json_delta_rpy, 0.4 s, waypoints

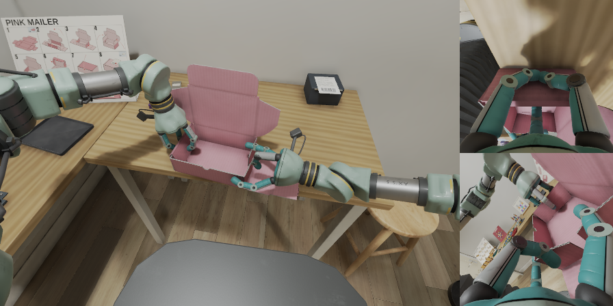R 483 32 897, 22 98 -3, 15 -6 -99, 92, tips 0 27 98, 63 36 148, -54 31 147. L 551 222 833, -1 -17 -99, 93 37 -8, 10, tips 0 11 142, 6 4 144, -19 -10 145. Base. Head 8 48. Camera 100 11 1338, 66 9 -75, 14 -99 0

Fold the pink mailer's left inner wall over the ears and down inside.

{"right": {"position": {"x": -0.6, "y": 0.5, "z": -4.1}, "rotation": {"roll": 0.1, "pitch": 1.3, "yaw": 0.0}, "thumb": {"thumb_x": 0.0, "thumb_y": 0.9, "thumb_z": 0.9}, "index": {"index_x": -3.9, "index_y": 6.1, "index_z": -4.0}, "middle": {"middle_x": 0.7, "middle_y": -0.6, "middle_z": 0.1}}, "left": {"position": {"x": -1.6, "y": -0.7, "z": -11.4}, "rotation": {"roll": 0.2, "pitch": 0.5, "yaw": -0.4}, "grip": 0.10, "thumb": {"thumb_x": 0.0, "thumb_y": -15.3, "thumb_z": -9.2}, "index": {"index_x": -29.9, "index_y": 10.1, "index_z": -24.0}, "middle": {"middle_x": 30.8, "middle_y": 16.5, "middle_z": -19.9}}}
